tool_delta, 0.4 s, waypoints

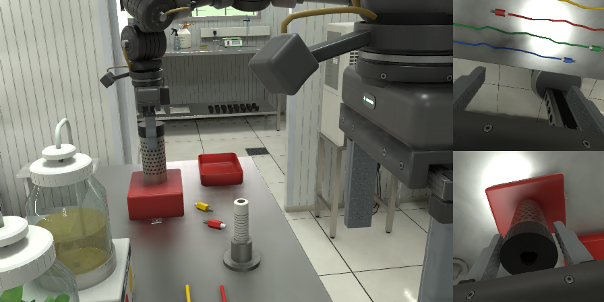R -172 279 903, 0 100 0, -18 0 98, 66. L 108 163 251, 0 100 0, -7 0 100, 110. Base. Camera 1323, -1 33 94, 100 2 0

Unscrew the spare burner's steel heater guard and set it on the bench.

R500500500500500583480 L500500500 B500500500
